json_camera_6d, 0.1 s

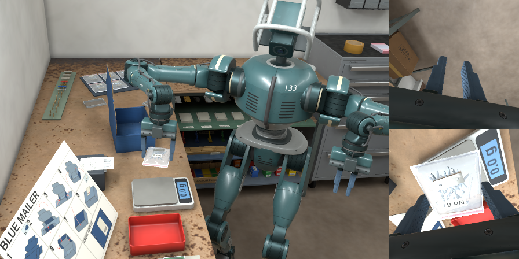R -123 85 1378, -9 93 35, 99 11 -4, 81. L 438 179 1234, -13 94 32, 93 23 -29, 24. Base. Camera 913, 6 -87 -50
{"right": {"position": [-0.123, 0.085, 1.378], "rotation": [0.072, -0.344, 0.936, 0.994, 0.105, -0.038], "gripper": 0.081}, "left": {"position": [0.438, 0.179, 1.234], "rotation": [0.341, -0.258, 0.904, 0.930, 0.231, -0.285], "gripper": 0.024}, "base": [0.000, 0.000, 0.000]}

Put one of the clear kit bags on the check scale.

{"right": {"position": [-0.127, 0.123, 1.362], "rotation": [-0.137, -0.343, 0.929, 0.989, -0.001, 0.146], "gripper": 0.077}, "left": {"position": [0.438, 0.179, 1.234], "rotation": [0.341, -0.258, 0.904, 0.930, 0.231, -0.285], "gripper": 0.024}, "base": [0.000, 0.000, 0.000]}
